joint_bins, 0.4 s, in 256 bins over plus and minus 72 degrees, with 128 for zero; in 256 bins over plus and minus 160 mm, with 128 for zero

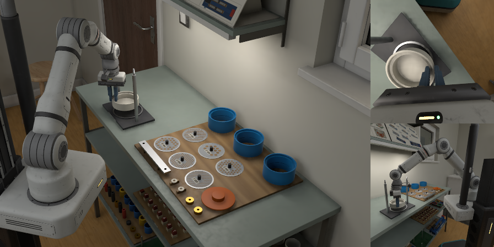R joints -93 45 84 0 51 -7, 25 620 73, -1 1 -100, -99 -17 0, 11. Torso joints 531. Base. Camera 764 -1030 1099, -20 81 -54, 97 25 0

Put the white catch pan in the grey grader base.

129 128 129 128 126 127 0 128 128 128 128
